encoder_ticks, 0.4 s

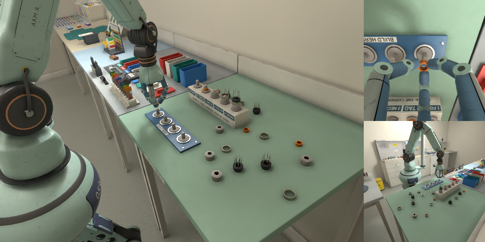R joints -40 20 122 -9 32 -29, 296 267 67, 1 1 -100, 22 97 1, 15, tips 0 -17 145, 12 7 145, -13 7 144. Torso joints 277. Base. Camera 259 -559 497, 13 83 -54, 97 -22 -11
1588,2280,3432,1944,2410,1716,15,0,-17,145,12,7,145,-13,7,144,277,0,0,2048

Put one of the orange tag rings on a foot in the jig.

1588,2291,3430,1943,2404,1718,0,0,-14,144,9,6,143,-10,4,143,277,0,0,2048
